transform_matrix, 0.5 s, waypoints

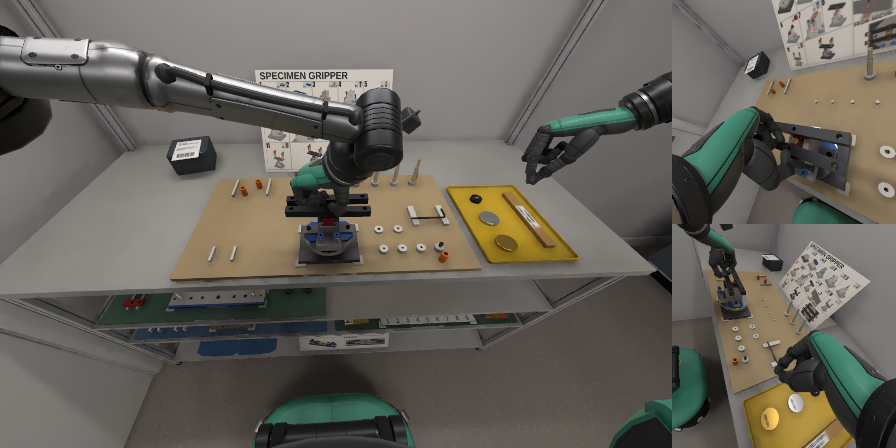R 475 -398 204, -24 24 -94, 71 70 0, 0, tips 10 45 123, 21 49 124, 6 44 69, -10 41 61, -21 40 55. L 460 -4 153, 1 -2 -100, -73 -68 0, 4, tips 18 -33 106, 18 -61 108, 7 -43 74, -10 -40 66, -21 -39 59. Base. Head -3 40. Camera 146 -5 458, 67 -4 -74, -5 -100 1
right matrix: -0.663 0.711 -0.237 0.475 0.668 0.704 0.242 -0.398 0.339 0.002 -0.941 0.204; gripper: 0.000; thumb: 0.010 0.045 0.123; index: 0.021 0.049 0.124; middle: 0.006 0.044 0.069; ring: -0.010 0.041 0.061; little: -0.021 0.040 0.055
left matrix: 0.680 -0.734 0.011 0.460 -0.733 -0.680 -0.017 -0.004 0.020 0.003 -1.000 0.153; gripper: 0.004; thumb: 0.018 -0.033 0.106; index: 0.018 -0.061 0.108; middle: 0.007 -0.043 0.074; ring: -0.010 -0.040 0.066; little: -0.021 -0.039 0.059
base: 0.000 0.000 0.000
head: -0.052 0.696

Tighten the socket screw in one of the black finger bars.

right matrix: -0.662 0.711 -0.237 0.475 0.668 0.703 0.243 -0.398 0.339 0.003 -0.941 0.204; thumb: 0.013 0.046 0.123; little: -0.021 0.039 0.056
left matrix: 0.860 -0.511 0.007 0.458 -0.511 -0.860 -0.005 -0.004 0.009 0.000 -1.000 0.154; gripper: 0.000; thumb: 0.017 -0.035 0.106; index: 0.019 -0.053 0.108; middle: 0.006 -0.043 0.074; little: -0.021 -0.040 0.059
